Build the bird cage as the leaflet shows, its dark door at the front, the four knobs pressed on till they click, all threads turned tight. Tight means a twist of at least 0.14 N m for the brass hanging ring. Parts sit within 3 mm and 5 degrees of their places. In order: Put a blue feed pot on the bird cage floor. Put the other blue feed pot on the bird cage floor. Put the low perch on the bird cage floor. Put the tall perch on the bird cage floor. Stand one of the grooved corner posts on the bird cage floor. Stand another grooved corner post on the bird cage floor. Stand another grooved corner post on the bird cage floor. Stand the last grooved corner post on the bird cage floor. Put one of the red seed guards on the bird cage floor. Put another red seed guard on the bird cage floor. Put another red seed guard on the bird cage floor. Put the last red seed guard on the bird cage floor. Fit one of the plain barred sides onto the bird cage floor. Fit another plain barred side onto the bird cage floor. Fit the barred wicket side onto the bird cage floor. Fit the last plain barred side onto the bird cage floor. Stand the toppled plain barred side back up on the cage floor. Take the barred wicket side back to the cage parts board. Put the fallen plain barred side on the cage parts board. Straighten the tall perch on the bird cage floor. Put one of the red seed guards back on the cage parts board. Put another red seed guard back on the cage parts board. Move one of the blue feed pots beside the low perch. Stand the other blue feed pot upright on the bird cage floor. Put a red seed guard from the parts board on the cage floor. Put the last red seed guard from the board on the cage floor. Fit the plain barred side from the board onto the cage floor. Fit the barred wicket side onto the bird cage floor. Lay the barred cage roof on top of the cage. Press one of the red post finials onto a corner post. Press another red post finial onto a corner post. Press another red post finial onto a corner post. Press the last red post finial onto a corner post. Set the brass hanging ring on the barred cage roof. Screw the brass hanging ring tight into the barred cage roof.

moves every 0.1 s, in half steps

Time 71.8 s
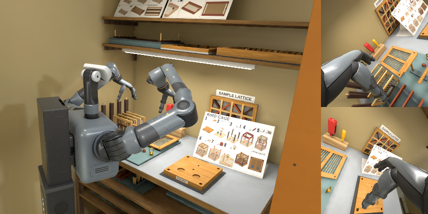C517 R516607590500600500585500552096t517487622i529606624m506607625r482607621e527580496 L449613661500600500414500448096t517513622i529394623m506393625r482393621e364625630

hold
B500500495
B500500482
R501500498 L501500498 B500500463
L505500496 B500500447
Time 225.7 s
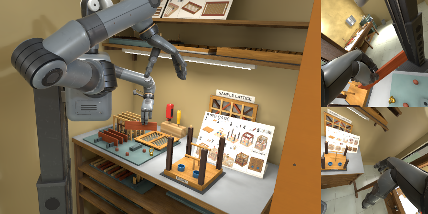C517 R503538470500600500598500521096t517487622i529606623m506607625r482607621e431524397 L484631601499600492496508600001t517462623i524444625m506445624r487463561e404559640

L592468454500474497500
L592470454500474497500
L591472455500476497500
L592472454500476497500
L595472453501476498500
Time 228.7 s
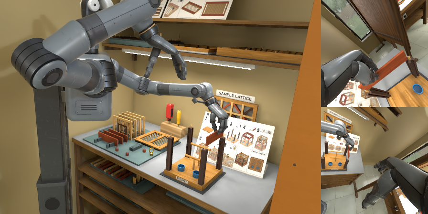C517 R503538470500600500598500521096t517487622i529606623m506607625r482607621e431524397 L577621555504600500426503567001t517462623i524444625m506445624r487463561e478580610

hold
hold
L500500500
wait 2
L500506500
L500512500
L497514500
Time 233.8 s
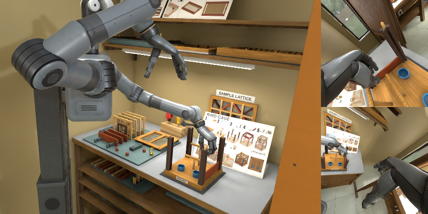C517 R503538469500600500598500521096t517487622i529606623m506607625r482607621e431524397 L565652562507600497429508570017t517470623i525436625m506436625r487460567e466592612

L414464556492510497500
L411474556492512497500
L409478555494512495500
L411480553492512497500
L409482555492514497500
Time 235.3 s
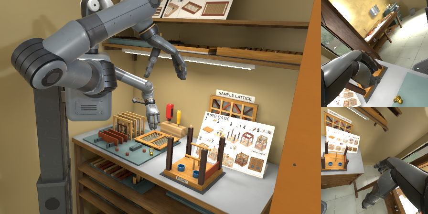C517 R503538470500600500598500521096t517487622i529606623m506607625r482607621e431524397 L490639605508598480467521592017t517470623i525436625m506436625r487460567e405557641

L409500555499528502500e472454497
L409502555500528503500e476464495
L411506556502530501500e476474495
L411508556502532501500e481480496
L410512558503532502500e485480494
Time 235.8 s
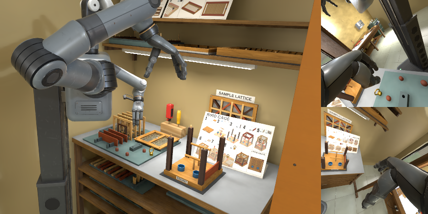C517 R503538470500600500598500521096t517487622i529606623m506607625r482607621e431524397 L465640620502598480493520598017t517470623i525436625m506436625r487460567e398548639

L411514556506534502500
L412518554506536502500
L413520557506534502500
L413524557507534500500e491488496
L412526554508536499500e492488497
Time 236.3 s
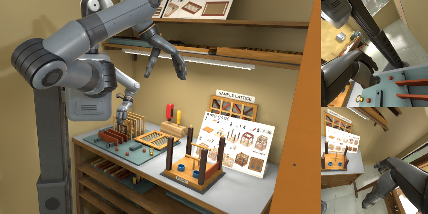C517 R503538470500600500598500521096t517487622i529606623m506607625r482607621e431524397 L441646635496599486526514596017t517470623i525436625m506436625r487460567e394544637

L414530556508536499500e491492496
L415534554507534498500e492496497
L415540554508534496500e492498497
L420546550510534497500e488510496
L433556543508528496500e490524497
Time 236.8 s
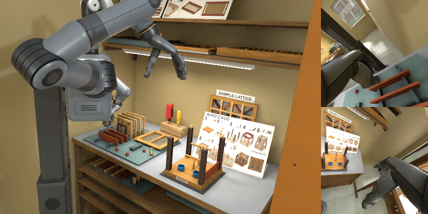C517 R503538470500600500598500521096t517487622i529606623m506607625r482607621e431524397 L418656649496600494555507583017t517470623i525436625m506436625r487460567e391544636

L449560535505520496500
L470552520504512498500
L490540507
L499522502
L500506500
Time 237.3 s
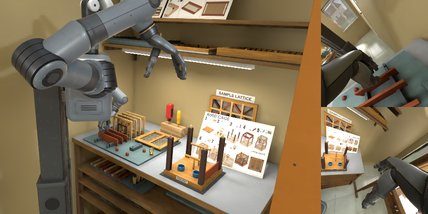C517 R503538470500600500598500521096t517487622i529606623m506607625r482607621e431524397 L413667652497600496561505579017t517470623i525436625m506436625r487460567e390553636

hold
hold
hold
hold
L500518503
L499536504
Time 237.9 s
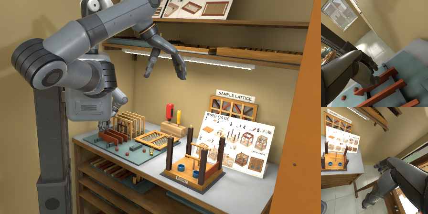C517 R503538469500600500598500521096t517487622i529606623m506607625r482607621e431524397 L413668653497600496561505579017t517470623i525436625m506436625r487460567e390555636

L500538503
L500530500
L501518498
hold
L498500499
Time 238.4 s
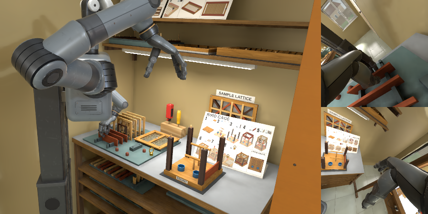C517 R503538470500600500598500521096t517487622i529606623m506607625r482607621e431524397 L413675653497600496561505579017t517470623i525436625m506436625r487460567e390562635

hold
hold
hold
Lt500495500i500505500m500505500
hold
Li499506500m500505500
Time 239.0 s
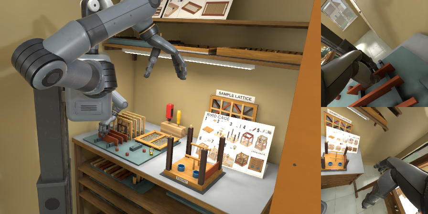C517 R503538470500600500598500521096t517487622i529606623m506607625r482607621e431524397 L413675653497600496561505579009t517466623i525440625m506441625r487460567e390562635

Lt500496500i499506500m500506500
Lt500496500i499506500m500506500
Lt500496500i499506500m500506500
Lt501489496i500506497m500505497r500500499
Lt503477490i499511494m500510493r500500497
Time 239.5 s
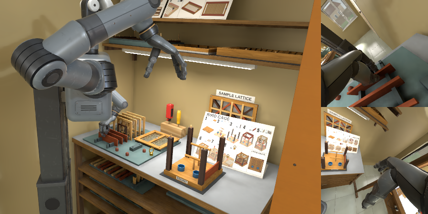C517 R503538469500600500598500521096t517487622i529606623m506607625r482607621e431524397 L413675653497600496561505579002t517464624i524445625m506445625r487460566e390562635

Lt505468483i499516491m500514490
Lt504469485i499516493r500500497
Li499517493m500516492r500500497
Lr500500497
Lt505471486r500500497
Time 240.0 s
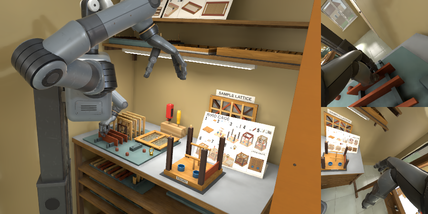C517 R503538469500600500598500521096t517487622i529606623m506607625r482607621e431524397 L413675653497600496561505579001t516462623i524445625m506445625r487460561e390562635

hold
Lr500499497
Lt506471486r500503501
hold
hold
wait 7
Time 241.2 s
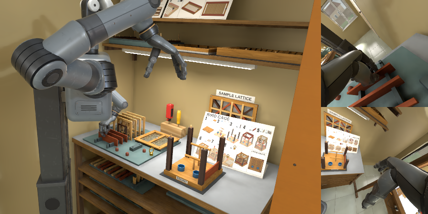C517 R503538469500600500598500521096t517487622i529606623m506607625r482607621e431524397 L413675653497600496561505579001t517462623i524445625m506445625r487463561e390562635

L500480500
L503460500
L510448493500498500500
L522442484500494500500
L543444469499484502500
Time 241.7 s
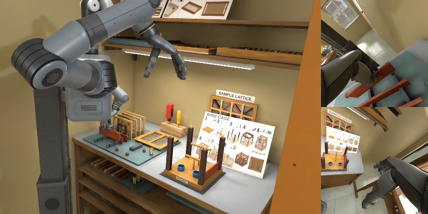C517 R503538470500600500598500521096t517487622i529606623m506607625r482607621e431524397 L416663650497600497558505581001t517462623i524445625m506446625r487463561e390551636

L563450455497478500500e515464506
L575458449497474500500
L579464447497472500500
L582468446497472500500
L581468445497470500500
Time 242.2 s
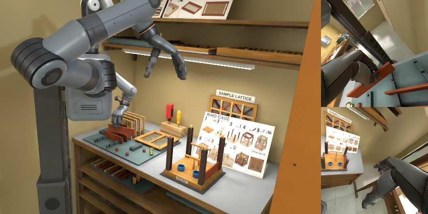C517 R503538470500600500598500521096t517487622i529606623m506607625r482607621e431524397 L438652636497600495536506593001t517462623i524445625m506446624r487463561e393545637

L581468445497470500500e514500505
L581468445497470500500e514498505
L582466446498470499500e512498504
L581466448498470499500e512498504
L581466448498470499500e518500506
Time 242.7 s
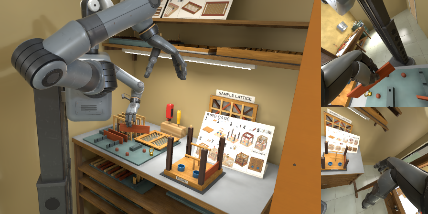C517 R503538470500600500598500521096t517487622i529606623m506607625r482607621e431524397 L460643621498600493508507599001t517462623i524445625m506446624r487463561e397545639

L581466448498470499500e518498506
L579466447498470499500e518500506
L579466447500470497500e522500507
L581466448500470497500e527502507
L582466446501470498500e531506508
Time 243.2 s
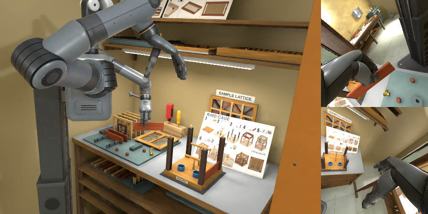C517 R503538470500600500598500521096t517487622i529606623m506607625r482607621e431524397 L482634607500600493480507598001t517462623i524445625m506446624r487463561e403544641

L584466448501470498500e531512508
L584466448500470497500e534518508
L582466446500470497500e534524508
Re503500500 L579464447501470498500e535532506
L582462446501468498500
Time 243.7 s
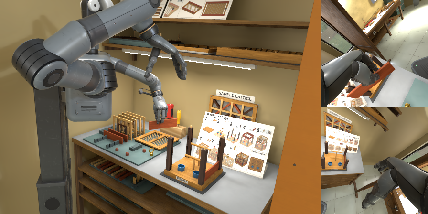C517 R503538470500600500598500521096t517487622i529606623m506607625r482607621e431524397 L504624592502600494454506588001t517462623i524445625m506446624r487463561e413550643

L582462446501470498500
L579462447501470498500
L579464447501470498500
L577476450501472498500
L568488456503474500500
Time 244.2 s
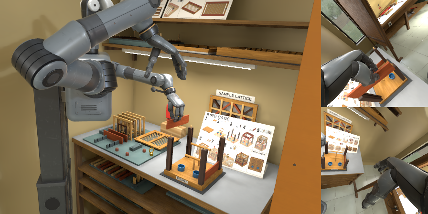C517 R503538470500600500598500521096t517487622i529606623m506607625r482607621e431524397 L525616578502600496431504573001t517462623i524445625m506446624r487463561e429563642

L541506471503484500500
L518522489502494497500
L505518496
L500506500
hold
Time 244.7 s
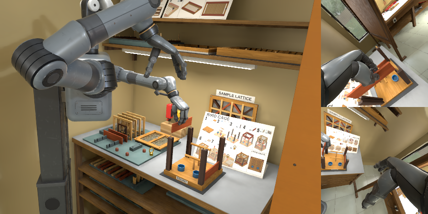C517 R503538470500600500598500521096t517487622i529606623m506607625r482607621e431524397 L529619575503600497428504569001t517462623i524445625m506446624r487463561e435570640

hold
hold
L500506500498498499500
L499512502498496496500
L498512503498496496500
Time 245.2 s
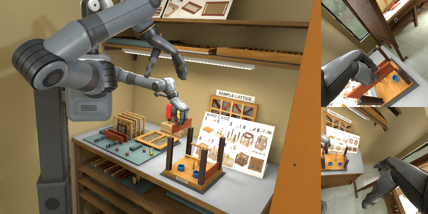C517 R503538469500600500598500521096t517487622i529606623m506607625r482607621e431524397 L529621575505600496427506568001t517462623i524445625m506446624r487463561e433570640

L499510502500496497500
hold
hold
hold
hold
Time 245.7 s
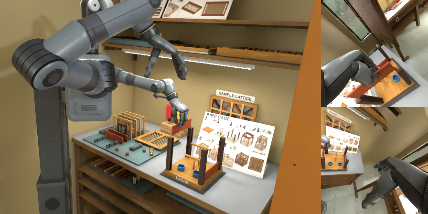C517 R503538469500600500598500521096t517487622i529606623m506607625r482607621e431524397 L529622575506600497426506567001t517462623i524445625m506446624r487463561e433571639

hold
L499506502
L500512500
L500514500
L500512500
L500514500
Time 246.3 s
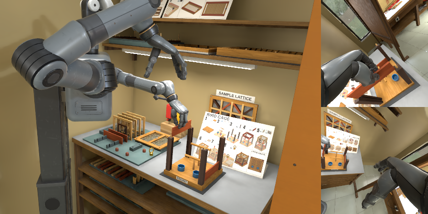C517 R503538470500600500598500521096t517487622i529606623m506607625r482607621e431524397 L529624575506600497426507567001t517462623i524445625m506446624r487463561e432572639

L498514499
hold
hold
hold
L500500500
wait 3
L500522500
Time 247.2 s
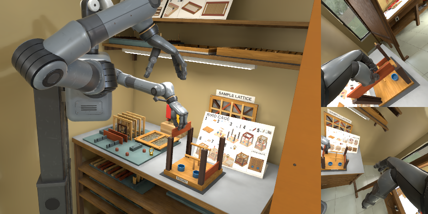C517 R503538470500600500598500521096t517487622i529606623m506607625r482607621e431524397 L529626575506600497426507567001t517462623i524445625m506446624r487463561e432573639

L500548500
L500570500
L500584500
L500592500
L500592500
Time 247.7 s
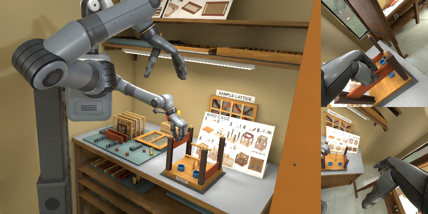C517 R503538470500600500598500521096t517487622i529606623m506607625r482607621e431524397 L529646575505600497426506567001t517462623i524445625m506446624r487463561e432582635

L500592500
L497588500
L497576500
L498560499
L500542500
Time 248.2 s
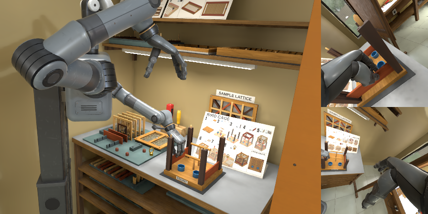C517 R503538470500600500598500521096t517487622i529606623m506607625r482607621e431524397 L529668575505600497426506567001t517462623i524445625m506446624r487463561e433592629

L500530500
L500516500
hold
hold
hold
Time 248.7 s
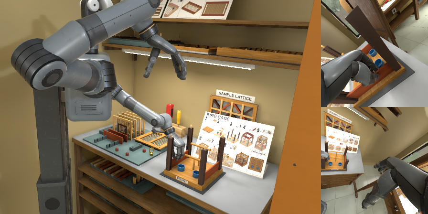C517 R503538469500600500598500521096t517487622i529606623m506607625r482607621e431524397 L529672575506600497426507567001t517462623i524445625m506446624r487463561e433593627

Lt504477490i499513495m500511494
Lt501492497i500504498m500504498
Lt500501500i500499500m500499500
Lt500501500i500499500m500499500
Lt500502500i500498500m500498500
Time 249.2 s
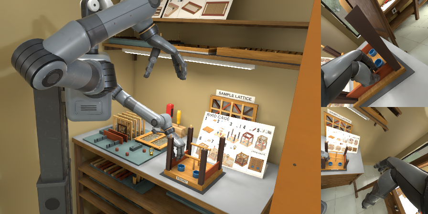C517 R503538469500600500598500521096t517487622i529606623m506607625r482607621e431524397 L529672575506600497426506567005t517465623i524443625m506444625r487463561e433593627

Lt500502500i500498500m500498500
Lt500505500i501493500m500493500r500500501
Lt500511500i501489500m500488500r500498503
Li501489500m500488500r500498504
Lr500498504
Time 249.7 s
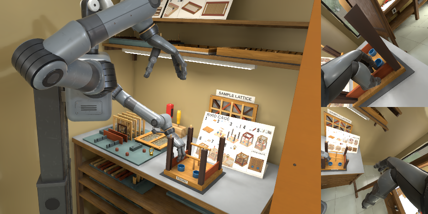C517 R503538469500600500598500521096t517487622i529606623m506607625r482607621e431524397 L529672575506600497426506567027t517475623i526431625m506431625r487461564e433593627

hold
Lr500499502
L500496500
L500480500
L498460503t500501501
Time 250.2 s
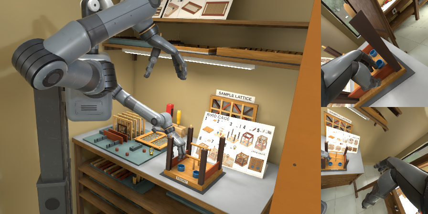C517 R503538470500600500598500521096t517487622i529606623m506607625r482607621e431524397 L529669575506600497426507567031t517477623i526429625m506429625r487460567e433593628

L486450512502506501500
L471452523502514501500
L452466541502524504500
L434482558504532505500
L424494566504534505500
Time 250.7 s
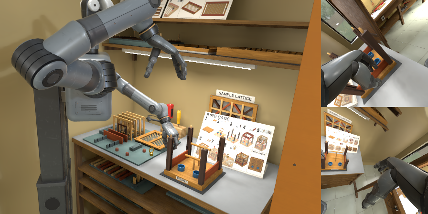C517 R503538470500600500598500521096t517487622i529606623m506607625r482607621e431524397 L517660586503600499441503580031t517477624i526429625m506429625r487460567e429577637

L421500566504536505500
L422500564504536505500
L421500563506536505500
L418502564506536505500
L419502565505536504500
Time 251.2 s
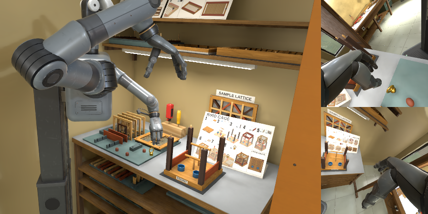C517 R503538469500600500598500521096t517487622i529606623m506607625r482607621e431524397 L495660604500600503470497595031t517477624i526429625m506429625r487460567e421562642

L418500566505536504500
L417502565508536503500
L416502562508536503500
L416502562508536503500
L416502562507536500500
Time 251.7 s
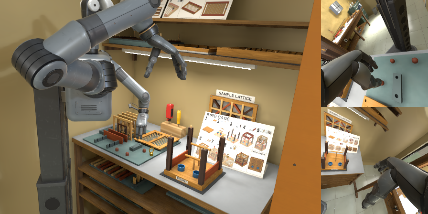C517 R503538470500600500598500521096t517487622i529606623m506607625r482607621e431524397 L472660621501600510504490599031t517477624i526429625m506429625r487460567e414549643

L415502561507534500500
L416502560507534500500
L416502560507536500500
L416500560507536500500
L416500560507534500500
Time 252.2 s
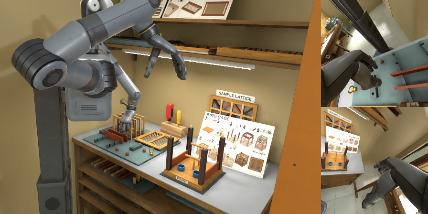C517 R503538470500600500598500521096t517487622i529606623m506607625r482607621e431524397 L449660638506599515536484592031t517477624i526429625m506429625r487460567e411537641

L417502558508534499500
L419504555507534498500
L426514550507530498500
L439526542507526498500
L464534525504516498500
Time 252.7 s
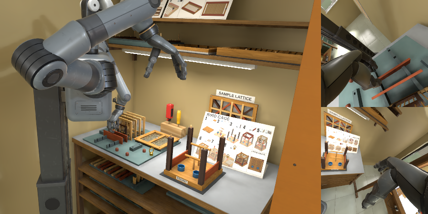C517 R503538469500600500598500521096t517487622i529606623m506607625r482607621e431524397 L430664652513598518560478577031t517477624i526429625m506429625r487460567e410531640

L487532510
L499520502
hold
hold
hold
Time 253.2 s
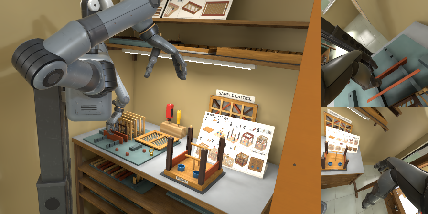C517 R503538470500600500598500521096t517487622i529606623m506607625r482607621e431524397 L429668652514597518560477576031t517477624i526429625m506429625r487460567e409535641

hold
hold
hold
L501518498499500502500
L501534498
L500538500
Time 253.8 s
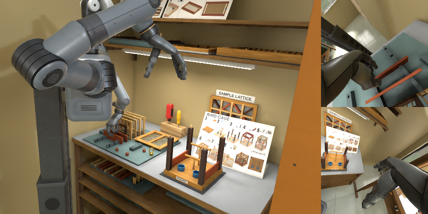C517 R503538469500600500598500521096t517487622i529606623m506607625r482607621e431524397 L429672652513598517561478577031t517477624i526429625m506429625r487460567e408540641

L502530501
L500516500
hold
hold
hold
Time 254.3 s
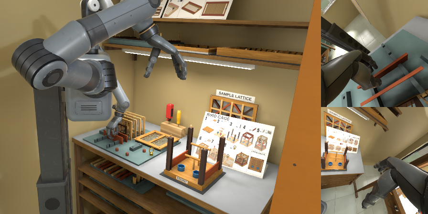C517 R503538470500600500598500521096t517487622i529606623m506607625r482607621e431524397 L429676652513598517561478577031t517477624i526429625m506429625r487460567e407544642

L500500500t501490500i499506501m500507502
Li499509499m500510498
Li499511498m500511497
Li499512497m500512495
Lt500497500i499510498m500510497
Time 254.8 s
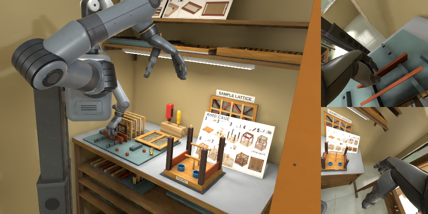C517 R503538470500600500598500521096t517487622i529606623m506607625r482607621e431524397 L429676652513598517561478577010t518469624i525441624m506442622r487460567e407544642

Lt501496499i499510497m500509497
Lt501495498
Lt501494498i499507497m500507497
Lt501493498i499510496m500508496
Lt501492498i499511495m500510495
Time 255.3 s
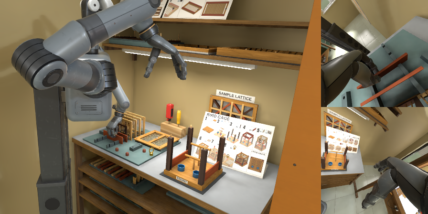C517 R503538470500600500598500521096t517487622i529606623m506607625r482607621e431524397 L429676652513598517561478577003t518469624i524450621m506450620r487460567e407544642

Lt502489497i499511494m500510494
Lt502486497i499511494
Lt503483496i499510494m500508494r500505499
Lt503479495i499508495m500507494
Lt504476494i499507496m500505495r500505499
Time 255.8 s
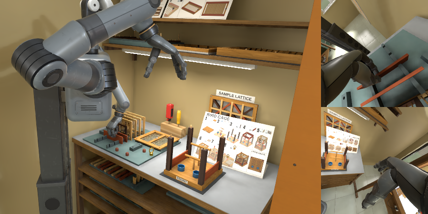C517 R503538469500600500598500521096t517487622i529606623m506607625r482607621e431524397 L429676652513598517561478577001t519470625i524452620m506452619r487464566e407544642

Lt504475492i500506496m500505495r500503501
Lt504475492i499506497m500505496
Lt504476491i499508496
hold
hold
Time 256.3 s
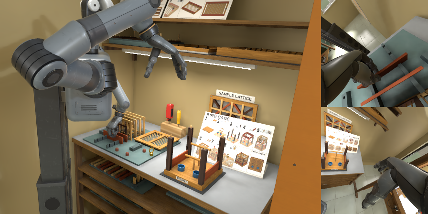C517 R503538470500600500598500521096t517487622i529606623m506607625r482607621e431524397 L429676652513598517561478576001t519467624i524450621m506449619r488467567e407544642

hold
hold
L500480500
L501460498500498500500
L510448493500492500500
L521442486500486500500
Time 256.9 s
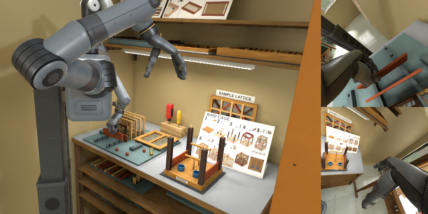C517 R503538470500600500598500521096t517487622i529606623m506607625r482607621e431524397 L430669652513598518558478578001t519467624i524449621m506449619r488467567e409537641

L531448478500476500500
L542458474501468498500
L549464471501464498500
L549470471500464500500
L549474471500464500500
